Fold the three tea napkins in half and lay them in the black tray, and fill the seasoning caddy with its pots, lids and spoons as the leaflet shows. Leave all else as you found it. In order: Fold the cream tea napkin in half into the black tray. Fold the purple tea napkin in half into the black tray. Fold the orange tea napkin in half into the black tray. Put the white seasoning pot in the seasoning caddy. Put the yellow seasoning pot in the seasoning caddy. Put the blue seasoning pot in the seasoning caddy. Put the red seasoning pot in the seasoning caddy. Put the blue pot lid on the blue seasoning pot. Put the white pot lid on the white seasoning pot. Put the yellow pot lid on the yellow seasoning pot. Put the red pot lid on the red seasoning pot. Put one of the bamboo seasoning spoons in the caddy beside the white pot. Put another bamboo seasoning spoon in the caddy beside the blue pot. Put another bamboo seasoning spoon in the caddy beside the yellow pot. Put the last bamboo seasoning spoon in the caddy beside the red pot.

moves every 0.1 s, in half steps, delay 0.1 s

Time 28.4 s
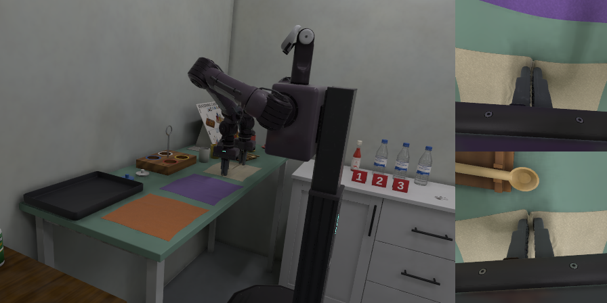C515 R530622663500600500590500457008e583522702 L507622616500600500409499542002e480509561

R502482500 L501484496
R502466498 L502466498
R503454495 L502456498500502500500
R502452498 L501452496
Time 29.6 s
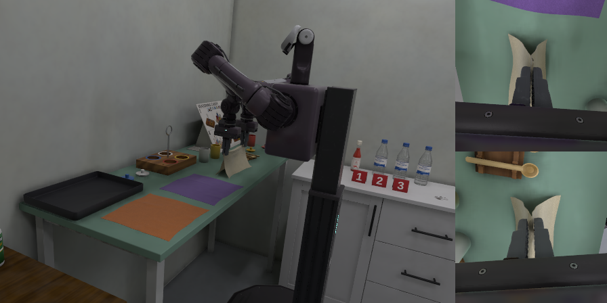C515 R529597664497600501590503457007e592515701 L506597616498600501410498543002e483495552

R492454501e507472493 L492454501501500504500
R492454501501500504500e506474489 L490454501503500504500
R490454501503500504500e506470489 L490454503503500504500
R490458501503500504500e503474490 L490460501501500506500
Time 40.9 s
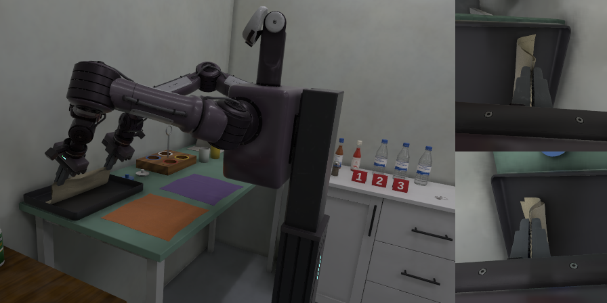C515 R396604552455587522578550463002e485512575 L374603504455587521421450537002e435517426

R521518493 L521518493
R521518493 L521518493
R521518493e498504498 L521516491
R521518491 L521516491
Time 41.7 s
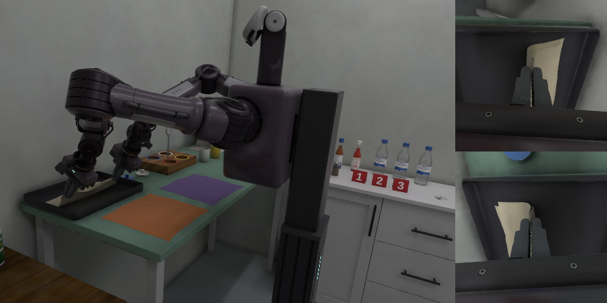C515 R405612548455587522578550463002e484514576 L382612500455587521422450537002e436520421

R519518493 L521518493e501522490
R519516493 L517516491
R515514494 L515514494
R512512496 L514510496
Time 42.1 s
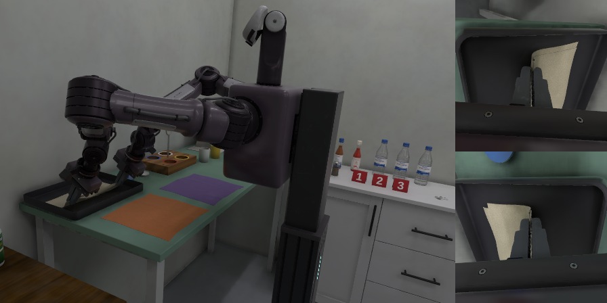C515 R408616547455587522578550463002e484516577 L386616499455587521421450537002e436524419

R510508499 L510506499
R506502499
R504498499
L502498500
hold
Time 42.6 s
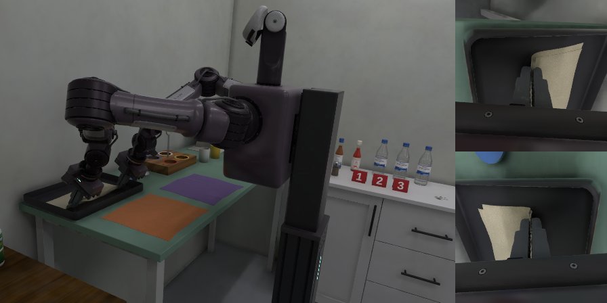C515 R409618546455587522578550463002e484517577 L387618498455587521421450537002e436525418

hold
hold
hold
R502496502
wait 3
R502498502498500500510 L502496502500500500510
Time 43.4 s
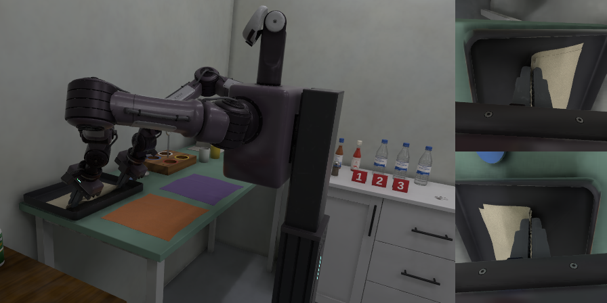C515 R409618546455587522578550463002e484517577 L387618498455587521421450537002e436525418

R502496502498500500507 L502496502500500500507
L504494501
R502496500500500500510 L504494499500500500510
R504496499
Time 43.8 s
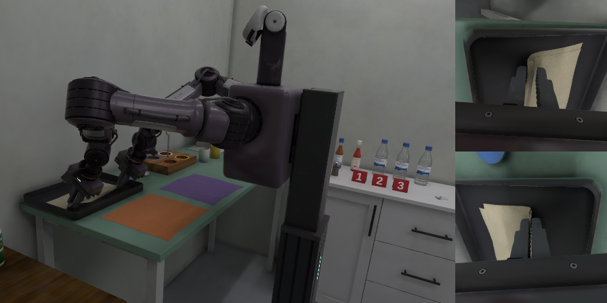C515 R409618546455587521578550463006e484517577 L387617498455587521421450537008e436525418

R504494499500500500508 L502496502500500500508
L502494502
R502496502500500500504 L504494501500500502504
R504496501
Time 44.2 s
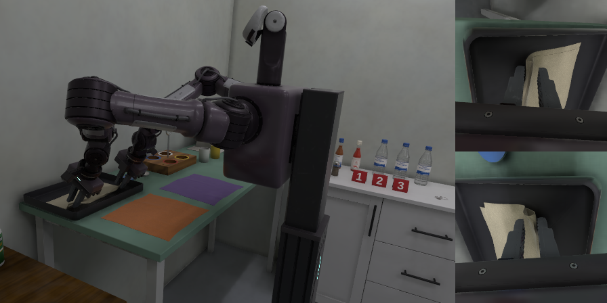C515 R409617546455587521579549463020e484516577 L387617498455587521421450537020e437524418

R504496501500500502505 L504496499498500500504
R506496499 L504494499
R506496499500500500504 L506494499500500500504
R506496499
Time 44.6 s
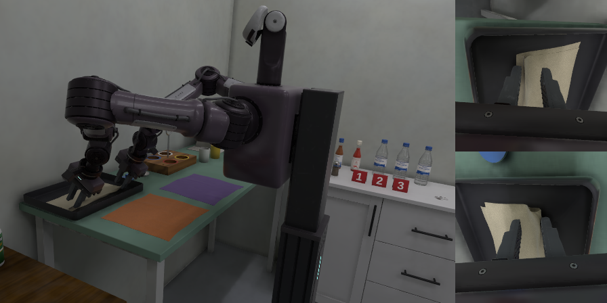C515 R410616546455587521578550463029e484516577 L388616498455587521421450537028e437524418

R506496499 L504496499
L504496499
hold
hold
R506492501 L506492499
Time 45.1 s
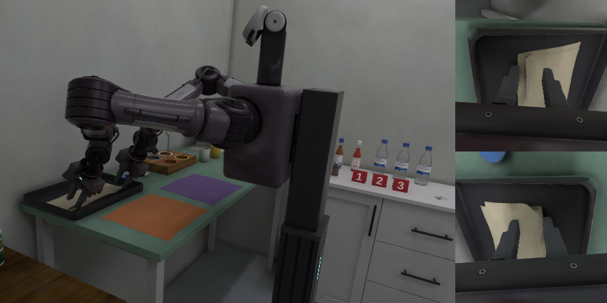C515 R410616545455587521578550463029e485516578 L388616498455587521421450537028e437524417

R512484498500498500503 L512484496500500500503
R516474496 L516474496
R519468493500500500504e506478497 L520468495500500500505
R519466493500500498500 L519464493500500498500
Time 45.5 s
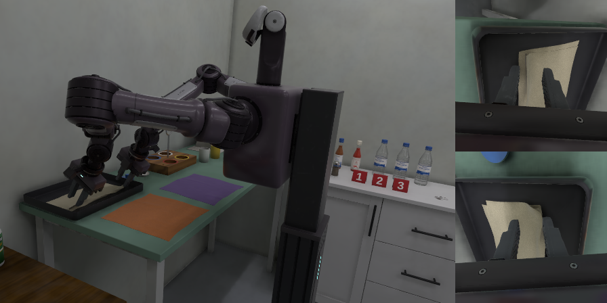C515 R412613545455587521579550464029e486514579 L390613497455587521421450537028e438523415

R517466493499500496506 L517464493497500496500
R514468496 L516470496
R512472496498500498500 L512472496498500498500
R510480499498500498500 L510478497
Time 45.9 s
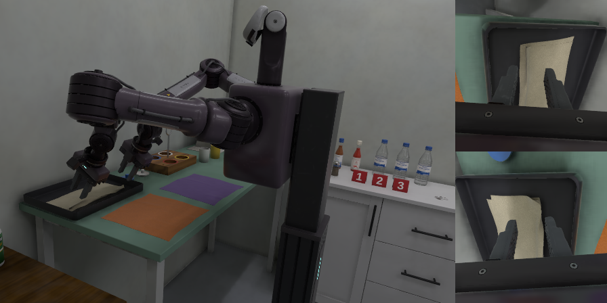C515 R415607543456588520580548463035e487509579 L393606496456588520421452537033e440521413

R508484499500500498500 L506484499500500498500
L504492499
hold
hold
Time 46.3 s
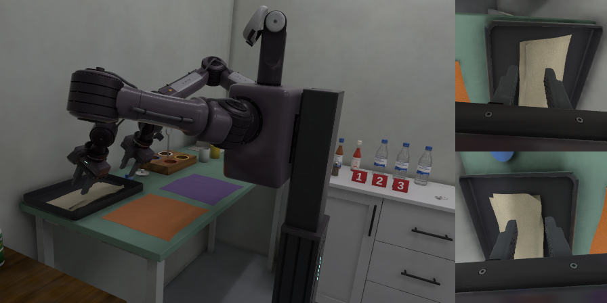C515 R416603543457588520580547463035e488507579 L394602495457588520420453537033e440520412

hold
hold
hold
R521496505497500496500 L521496507498500498503
R542492512495502495503 L540492514497500494504
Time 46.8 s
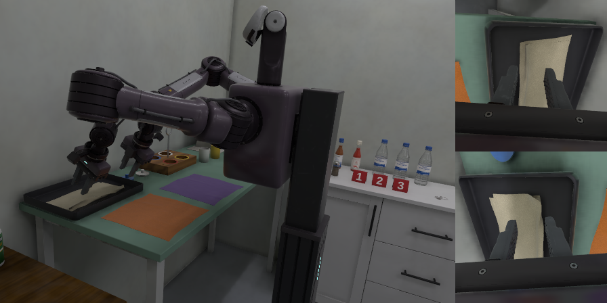C515 R417603543458589520580547463035e488507579 L394603495458588520420453537033e440520412

R564488521495502491500 L560488522495500491500e490480528
R578488525494502487504 L575486527492502487505e487474538
R583488528492502485500e539482547 L581488531492502485500e484476545
R583490530492502485500 L582490533492500485500
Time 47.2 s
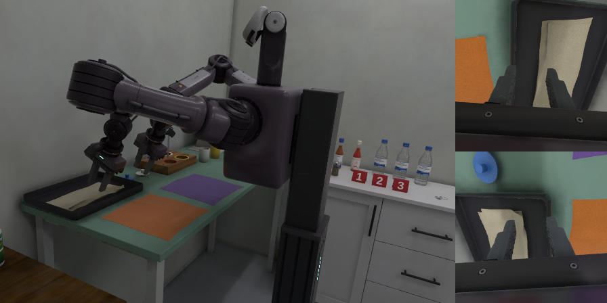C515 R428601547464592517583540461039e494504588 L406601499464592517417460540038e439516417

R582490533494502485500 L578492533492500485500
R580492535494500485503 L576494535494502485503
R576494537492500487500 L575494540494502487500e491476562
R575498540492502487500 L573496542492502487500e494466572
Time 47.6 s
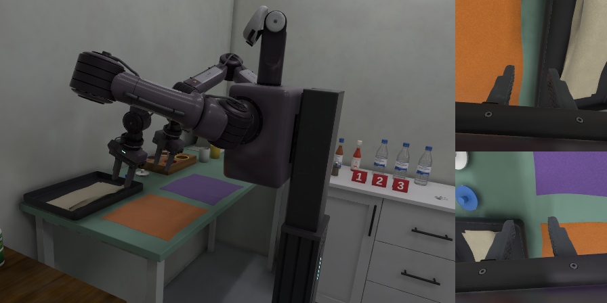C515 R448599555476596511587527458042e505502599 L425599507476596511413473542041e435512428

R573498544494502487500 L571496544494502489500e499470573
R571498546494502489500 L569498546495500491500e501474573
R571500544497502490500 L567500547497500490500e502482572
R569500546497502492503 L566500549497502490503
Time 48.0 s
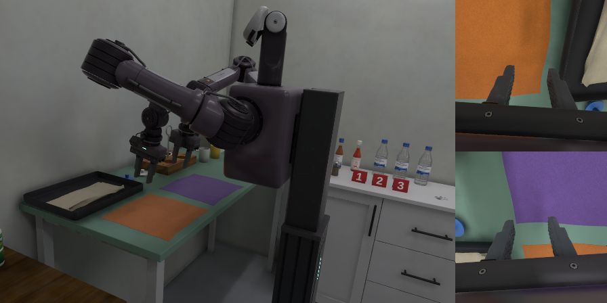C515 R464599564484599507588517455042e518503610 L440599517483598507412482544041e435505444

R568502549497502490500 L566500549497502490500
R568502551497502490500e575516531 L566502551497502490500
R566502551497500492500e579516527 L564502551497502492500
R566502551497500492500 L564504553497502492500
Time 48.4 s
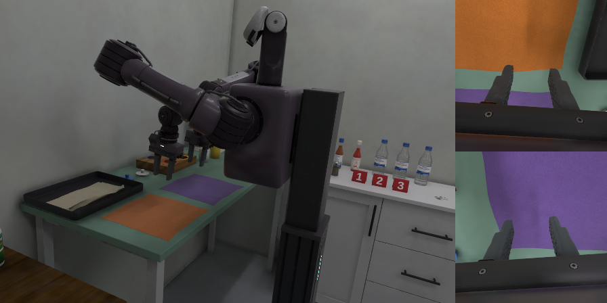C515 R478599576490599504588510454045e535506618 L454599529491599504412490546044e436505459

R566504553497502490500 L563504556497502492500e527488575
R562506554497502490500 L558506554497502492500e535484572
R556504548497502492500 L552504551497500492500e527498563
R547504544499502492500 L545504544497500492500e520510554
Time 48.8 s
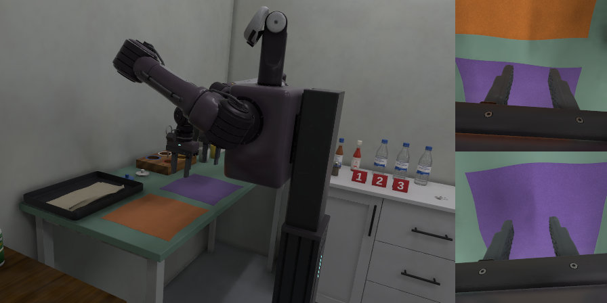C515 R492601588496600501588503453045e554514623 L467601541496600501412496547044e441503476

R535504533499500494500 L533504532e516510540
R523502521499500496500 L521504521499500496500e512508527
R512500510 L512502510
hold
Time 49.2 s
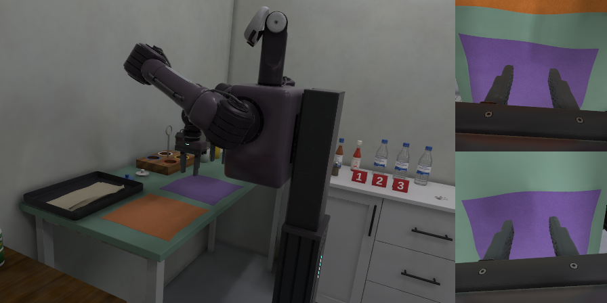C515 R499601595500600499588500453045e564520624 L474601549500600499412500547044e445504485

hold
R501498496
hold
L502498498
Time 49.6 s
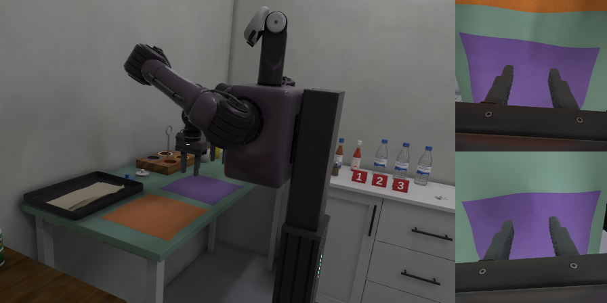C515 R499601595500600499588500453045e565520624 L474602549500600499412500547044e446505486

L501498496
R499498494
L499498496
hold
hold
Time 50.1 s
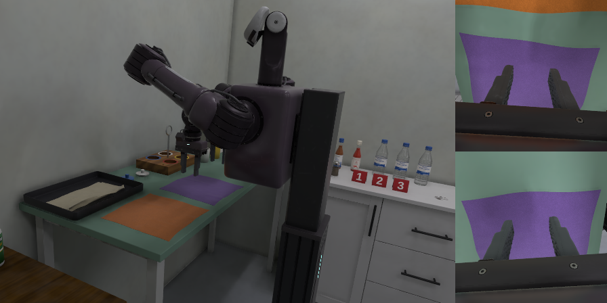C515 R499601594500600499588500452045e564520624 L474602548500600499412500547044e445505485

hold
R502510498 L502508498
R502522500 L501520496
R502534500 L501534496502502500500
R502542500 L502544498
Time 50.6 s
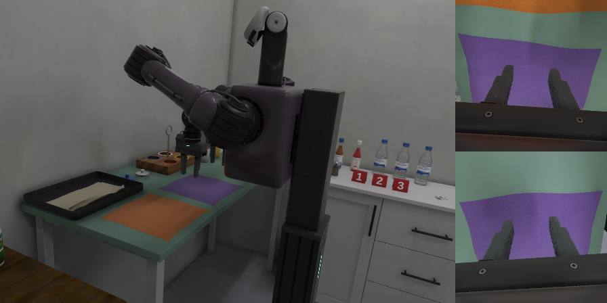C515 R499604595500600499588500452045e564521624 L474604548500600499412500547044e445506486

R502546500 L502548498
R502546500 L502548498
R502542500 L502542498
R502534498e490518503 L501534496
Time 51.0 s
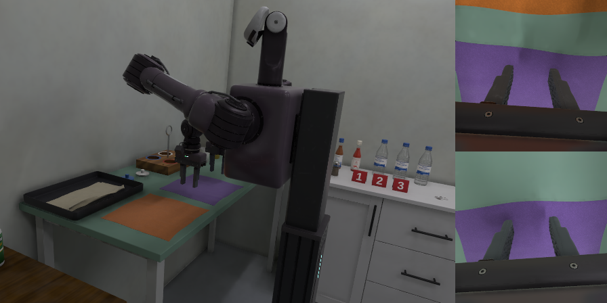C515 R499614595500600499588499453045e562523625 L474614548500600500412500547044e444512488

R502526498 L501526496
R504518497 L500518498
R502508498 L502508498
hold
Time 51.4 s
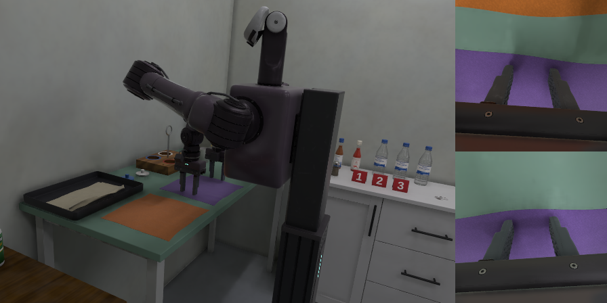C515 R499621595500600499588500453045e561526625 L474620548500600500412500548044e444516490

hold
hold
L500500498
R502500498 L500504498
R502504498 L502506498
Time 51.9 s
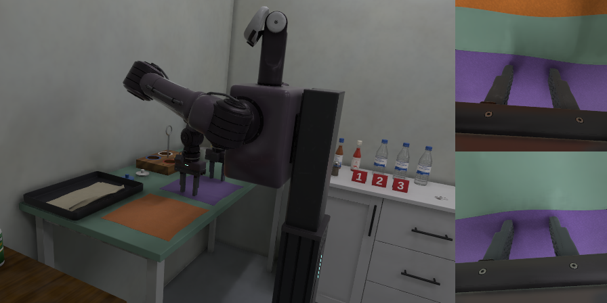C515 R499621595500600499588500452045e561526625 L474621548500600500412500548044e444516490

R502504498 L502506498
R500504498 L500504498
L500504498
R502502498502500500495 L501506496502500500494
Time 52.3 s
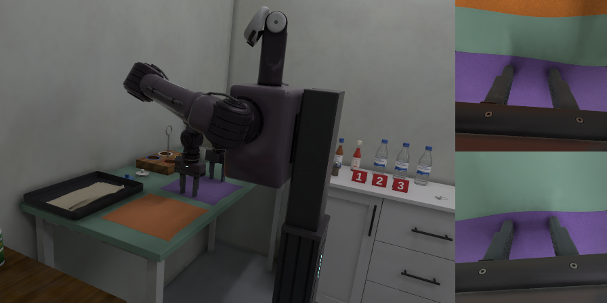C515 R499622595500600499588500452045e561526625 L474622548500600500412500548044e444517490

R502504498 L501508496
R502504498500500500493 L500510498500500500500
R502502498500500500504 L502508498
hold
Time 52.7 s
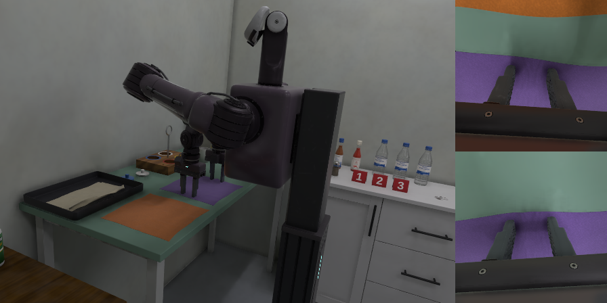C515 R499622595500600500588500452039e560526625 L474622548500600501412500548039e444517490

L499506496
R500504498500500500496 L499506496500500500495
R500502498
hold
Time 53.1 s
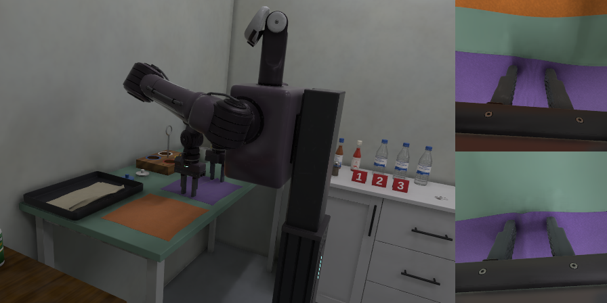C515 R499622595500600500588500453039e560526625 L474622548500600500412500548035e444517490

hold
R500498498 L500500498
hold
hold
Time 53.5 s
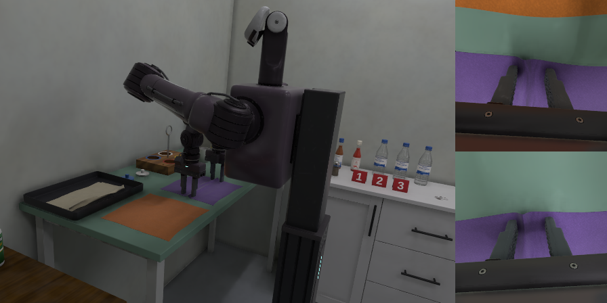C515 R499622595500600500588500453034e560526625 L474622548500600500412500548034e444517490

hold
hold
R502500498
L502502498
R502502498 L502504498
L502508498
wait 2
